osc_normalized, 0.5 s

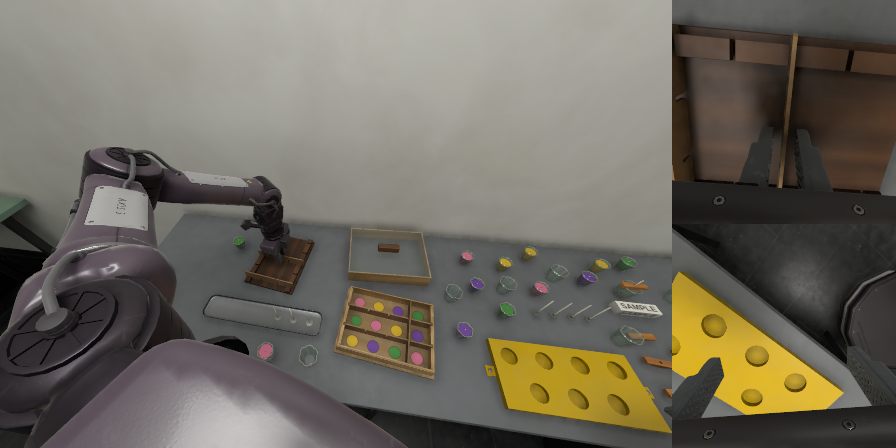R 439 -424 1015, 0 0 -100, -93 36 0, 110. L 438 471 881, 0 1 -100, 96 29 1, 19. Base. Head 32 46. Camera 123 43 1565, 58 37 -73, 54 -84 0

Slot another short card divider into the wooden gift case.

[0.000, 0.000, 0.000, 0.000, 0.000, 0.000, -1.00, 0.000, 0.002, 0.052, 0.000, 0.000, 0.000, 1.00, 0.000, 0.000, 0.000, 0.000, 0.000]
